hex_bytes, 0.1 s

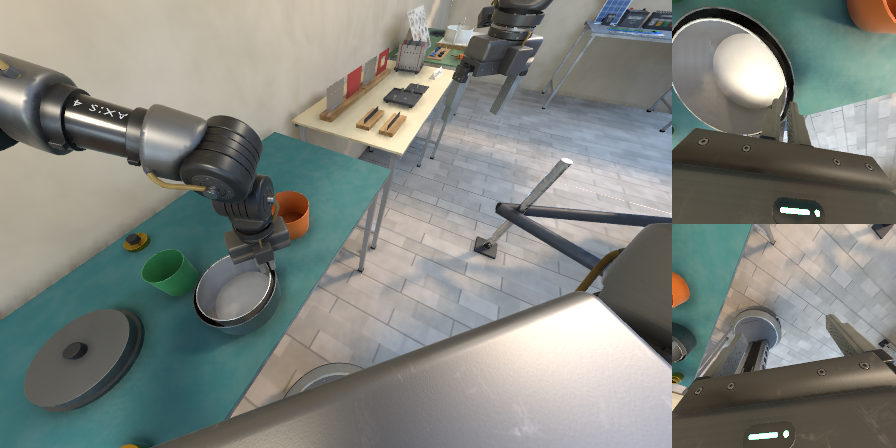R 283 210 472, 0 100 0, 96 0 29, 110. L -156 451 248, -7 100 -3, 89 7 45, 11. Base. Camera 558, 0 77 63, 100 0 0

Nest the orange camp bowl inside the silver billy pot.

8008008008008008000008D882C7C87B77FD7E7CDA800800800
